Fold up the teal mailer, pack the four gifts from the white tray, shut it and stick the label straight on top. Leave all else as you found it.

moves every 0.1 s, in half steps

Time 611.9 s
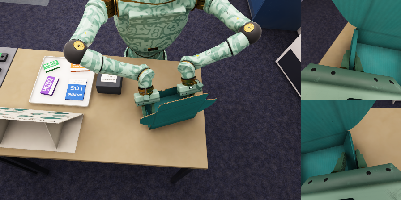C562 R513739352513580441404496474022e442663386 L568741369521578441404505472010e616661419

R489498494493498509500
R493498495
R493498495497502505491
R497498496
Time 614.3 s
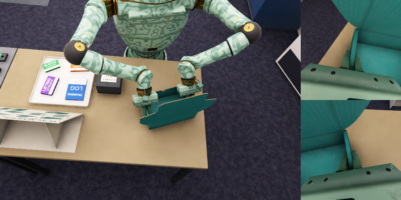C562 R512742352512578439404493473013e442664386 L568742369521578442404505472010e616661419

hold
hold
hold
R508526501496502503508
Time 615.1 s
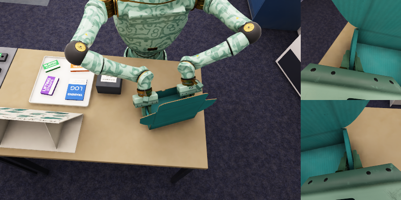C562 R512743352511580440404493473014e443665386 L568742369521578442404505472010e616661419

hold
hold
hold
hold
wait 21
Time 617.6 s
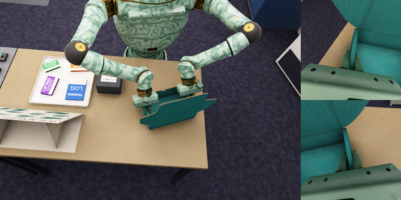C562 R512743352511580441404492473014e443665386 L568742369521578441404505472010e616661419

R507506493497500492516 L501504494500496500524
R505484491502498486520 L500492490502494510500
R499470494513498494500 L500476498518494511500
R493460509529500505500 L496460513536498510500
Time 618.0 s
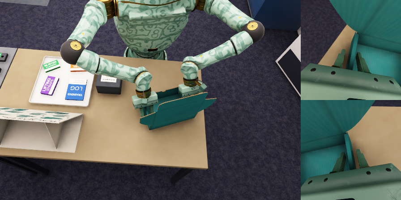C562 R512739351516584448404500471034e439663387 L568738369516584449405500469034e619660420

R491440522543500513500 L492436526547500513500
R490424528549500516540 L495420529551500516500
R481422531547502515540 L508416535547500517500
R463432534540504512521 L525426544539500514500
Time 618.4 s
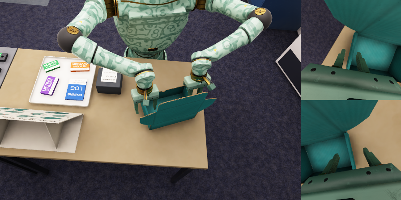C562 R509724357506597478404500472075e440649389 L569722375506598479405500470034e621648425

R429458536523506506500 L558444559524500508500
R397486539507510503500 L587462571
R377502542498514502500 L602472579
R373504543496514501500 L604474578
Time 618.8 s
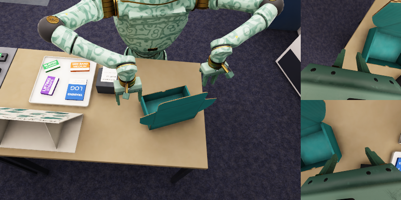C562 R487721365503598482402499480085e423646397 L587714390503599486405499470034e636645441

R371506543496514501500e387518575 L606476578
R373508543496514501500e389526587 L597478573
R373508543496514501500e392554597 L561486549
R371508543496514501500e398576610
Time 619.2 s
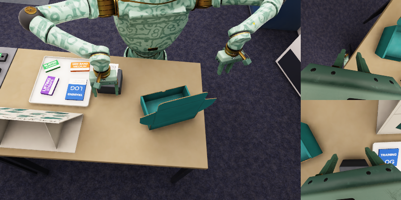C562 R461721374502598478401500489085e398653415 L603709402503599486405499470034e649649463

R369508542496514503500 L502502502
R369508542496514503500
R372506545496514503500
R370506546496516503500
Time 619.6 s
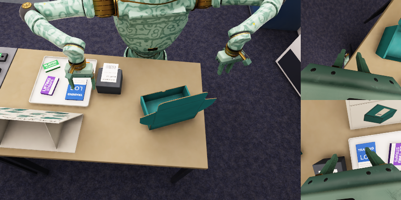C562 R434723383500597475400500499085e383672444 L603710402504599486405499470034e649649463

R371506543496516503500e491590633
R371508543496514503500e507586629
R372508545496514501500e521574614
R370506546496516503500e528562595
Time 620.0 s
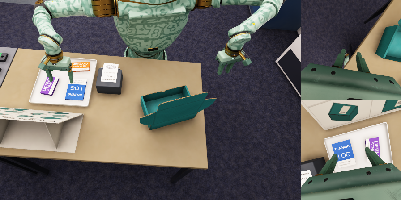C562 R407724392498596471400501509085e384690471 L603710402504599486405499470034e649649463

R372506545496514503500e531550576
R379506542496514503500e528538560
R422504531e518522534
R470502513
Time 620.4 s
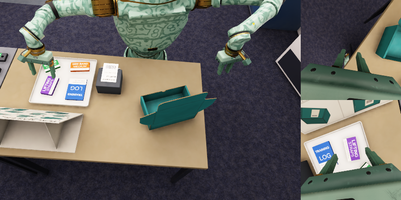C562 R387725399496595469401500516085e389698483 L603710402504599486405500470034e649649463

hold
hold
hold
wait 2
R498498502
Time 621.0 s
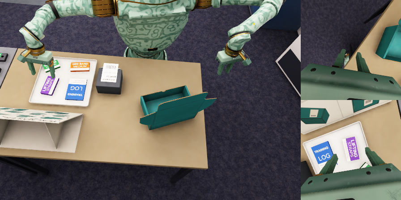C562 R387725399495595469401500516085e389698483 L603710402504599486405500470034e649649463

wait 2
R500500502
hold
R500496502e494476511 L500494502
R500486500e481422521 L500484502e498492502
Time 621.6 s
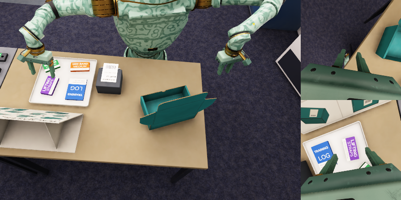C562 R387725399495595469401500516085e389696484 L603710402504599487405500470034e649648463

R500474500e474378527 L500472502e499484504
R500462502498500498500e477360520 L501462504e497472505
R502450502e480358513 L500452502498500498500e495462507
R502442500498498500500e485364505 L500444502e493456507
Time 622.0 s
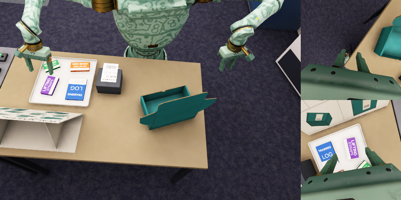C562 R387717399495595469401500517085e384668489 L603701402504599486405500470034e649643464

R502442500e490378500 L500442502e493454507
R500450500e493402497 L500450500e493458505
R500460500e495422497 L500460500e495464505
R500464500e495434497 L500462500e495466505
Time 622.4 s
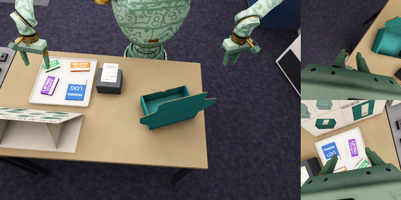C562 R387706399495595469401500516085e382646488 L603691402505599486405500470034e647634466

R500464500e495436497 L500462502e495466505
R500460502e495434497 L500462502e494464503
R502458500e497430494 L500460500e494460503
R500458500e497432494 L500458500e494462503
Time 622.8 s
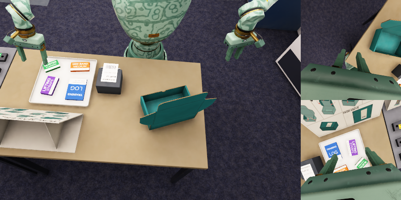C562 R387698399495595468401500516085e381632487 L603682402505599486405500470034e646626467

R500460500e497432494 L500458500e494462503
R500456500e499428492 L500456500e494460503
R502454500e500424490 L500456500e494460503
R502456500502500500500e502424489 L500458500502500500500e494462503
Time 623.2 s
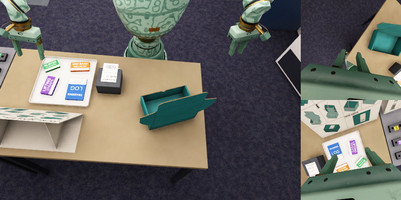C562 R387690399495595468401500517085e381617485 L603674402505599486405500470034e645617467

R502466500e502432488 L500468500e496468501
R500476500e502436486 L500476498e496474501
R500488500e504450487
Re505474491
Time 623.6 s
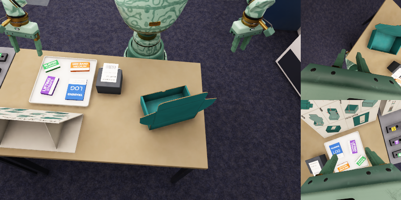C562 R387683399495595469401500517085e381603482 L603668402505599487405501470034e644612467

L500502502500500502500
L500498500
hold
R500500502
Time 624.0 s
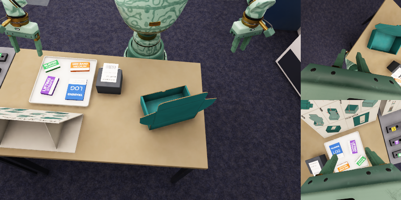C562 R387683399494595469401500517085e382603482 L603668402504599487405500470034e644612467

R500530500
R502568500
R502590500
R500594500500500498500 L500498500
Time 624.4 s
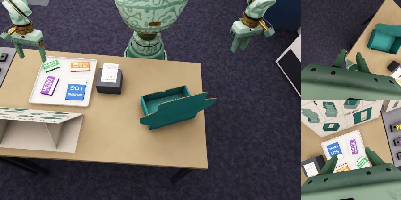C562 R387696399494595470401500517085e380607477 L603668402504599487405500470034e644612467

R502590500
R502590502
R502592502
R500594500
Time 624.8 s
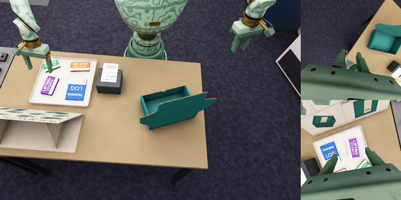C562 R388713399495595470401500516085e379615469 L603668402504599487405500470034e644612467

R500594500
R502588502500500500500
R502566502
R500536502
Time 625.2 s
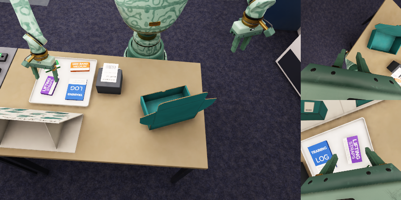C562 R388734399496595470401500516085e379626461 L603668402504599487405500470034e644612467

R498512500
hold
hold
R498522498
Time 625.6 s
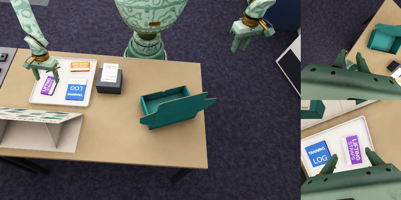C562 R388735399495595470401500516085e379627460 L603668402504599487405500470034e644612467

R495542497
R497546496500502500500
R498536498
R500522500
